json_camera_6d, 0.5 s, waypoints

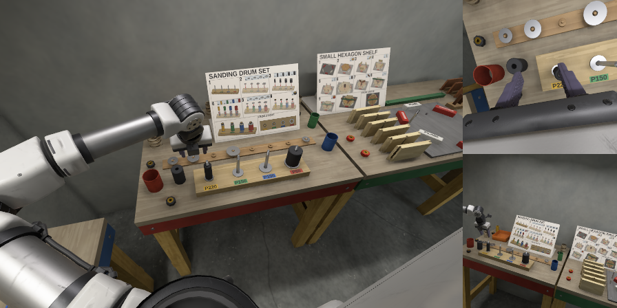R -122 -7 656, -9 38 92, 97 -17 17, 58. Base. Head -24 46. Camera 628, 0 -70 -71
{"arm": {"position": [-0.122, -0.007, 0.656], "rotation": [-0.215, -0.910, 0.353, 0.972, -0.166, 0.166], "gripper": 0.058}, "base": [0.000, 0.000, 0.000], "head": [-0.412, 0.797]}

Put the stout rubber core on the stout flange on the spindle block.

{"arm": {"position": [-0.194, 0.023, 0.694], "rotation": [-0.216, -0.910, 0.354, 0.972, -0.166, 0.165], "gripper": 0.058}, "base": [0.000, 0.000, 0.000], "head": [-0.412, 0.797]}
